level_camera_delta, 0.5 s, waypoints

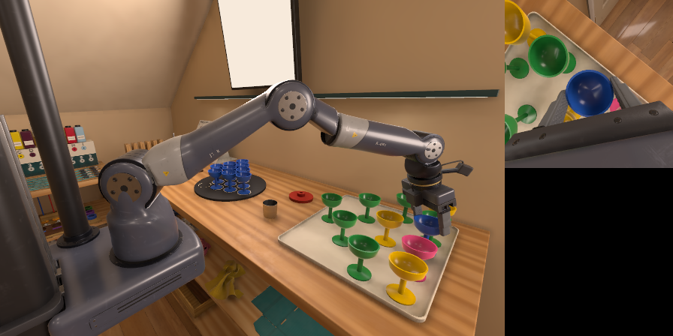R 470 330 534, 34 94 4, 13 0 -99, 70. Base. Camera 445, -1 30 95, 100 2 0

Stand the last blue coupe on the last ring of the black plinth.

R474392518500500500494 B500500500
